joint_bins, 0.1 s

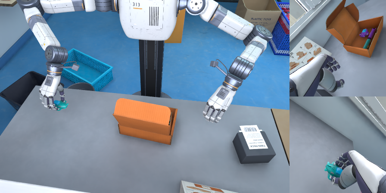R joints 97 73 -115 117 46 -57 74, 524 -355 883, 0 0 -100, 97 -22 0, 41, tips 14 19 124, 21 76 126, 3 74 125, -13 69 122, -28 71 110. L joints 23 67 -23 111 77 -62 -10, 504 327 896, 0 0 -100, -80 61 0, 37, tips 15 -21 124, 21 -73 125, 4 -73 125, -13 -73 122, -27 -76 109. Torso joints 667. Base. Camera 1093 137 1608, -67 -11 -74, -14 99 -1

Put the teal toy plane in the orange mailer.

127 119 128 138 124 118 141 69 128 128 128 128 128 128 128 128 128 128 128 128 128 128 128 128 128 128 128 128 128 128 97 128 128 128 128 128 128 128 128 128 128 128 128 128 128 128 127 128 128 128
